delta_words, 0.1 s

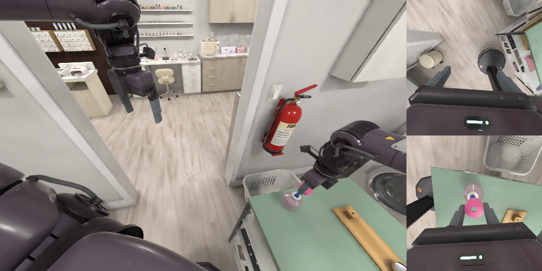R 411 518 267, 0 100 0, 91 0 42, 43. L -183 222 354, 0 100 0, 89 0 -47, 110. Base. Camera 1533, 0 66 75, 100 0 0

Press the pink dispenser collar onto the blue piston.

R left 5 down 15 away 2 tipaway 0 close 11 L right 0 tipaway 0 B500500500
